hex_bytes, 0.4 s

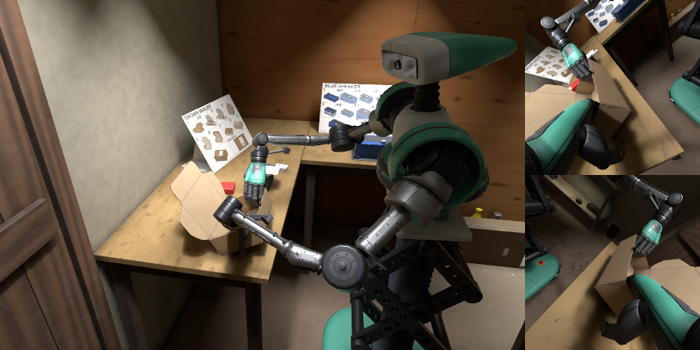R -18 701 1142, 0 100 0, -16 0 -99, 45, tips 15 18 124, 21 79 125, 4 78 126, -12 78 121, -27 78 109. L -66 703 874, -1 100 0, -17 0 -99, 45, tips 15 -18 124, 21 -79 126, 4 -78 126, -13 -78 121, -28 -78 109. Base. Camera 1572, -1 46 89, 100 1 0

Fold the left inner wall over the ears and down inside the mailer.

7FE80580F800800800B1E8008008007F38088027FF7D57F37F77D47FC8027EF805806800810800800800B238008008008038297FD8078317F180482F80281080980C800800800
